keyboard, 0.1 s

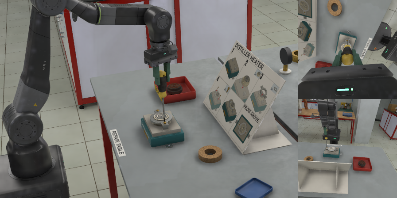R -7 750 1599, 0 100 0, -83 0 -56, 31. Base. Camera 1007, -3 46 89, 100 7 0

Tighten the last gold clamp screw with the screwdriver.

> f2 e6 x31
